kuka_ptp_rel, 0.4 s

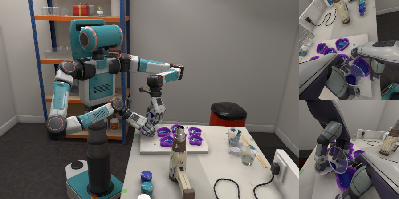R joints 51 35 -74 129 -160 64 -92, 417 73 845, -2 53 -84, 98 18 9, 90, tips 15 -6 122, 21 99 120, 4 100 123, -12 100 119, -28 98 100. L joints 82 53 -82 128 71 -83 74, 407 117 889, -40 -8 -91, -92 7 40, 56, tips 16 -9 123, 21 -82 123, 4 -78 124, -12 -75 120, -28 -73 108. Torso joints 344. Camera 1365 -783 1505, -69 63 -35, 67 74 2

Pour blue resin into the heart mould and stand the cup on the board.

R: PTP_REL {A1 1.14, A2 2.68, A3 1.17, A4 2.57, A5 2.59, A6 0.31, A7 -0.31}
R: GRIP(91.3)
L: PTP_REL {A1 -2.25, A2 3.79, A3 1.62, A4 1.46, A5 -0.26, A6 6.07, A7 -1.40}
L: GRIP(41.6)
